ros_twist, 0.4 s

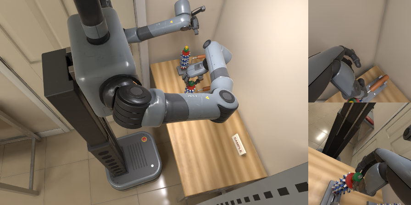R 439 50 215, 1 3 -100, -95 30 0, 22, tips 16 27 123, 25 65 124, 6 66 125, -13 40 60. L 566 316 299, 35 -35 -87, -33 -91 23, 17, tips 17 -23 108, 26 -69 109, 6 -44 75, -13 -40 66. Base. Camera 72 -495 1129, 13 47 -87, 95 -30 -2

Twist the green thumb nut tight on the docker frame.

right_twist: {linear: {x: -0.001, y: -0.001, z: -0.001}, angular: {x: -0.01, y: 0.07, z: -2.00}}
right_gripper: {position: 0.007}
right_thumb: {thumb_x: 0.000, thumb_y: 0.000, thumb_z: 0.000}
right_index: {index_x: 0.002, index_y: 0.003, index_z: 0.002}
right_middle: {middle_x: 0.000, middle_y: -0.001, middle_z: -0.002}
right_ring: {ring_x: 0.000, ring_y: 0.003, ring_z: -0.005}
left_twist: {linear: {x: 0.000, y: 0.000, z: 0.000}, angular: {x: 0.00, y: 0.00, z: 0.00}}
left_gripper: {position: 0.017}
left_thumb: {thumb_x: 0.000, thumb_y: 0.000, thumb_z: 0.000}
left_index: {index_x: 0.000, index_y: 0.000, index_z: 0.000}
left_middle: {middle_x: 0.000, middle_y: 0.000, middle_z: 0.000}
left_ring: {ring_x: 0.000, ring_y: 0.000, ring_z: 0.000}
cmd_vel: {linear: {x: 0.000, y: 0.000}, angular: {z: 0.000}}
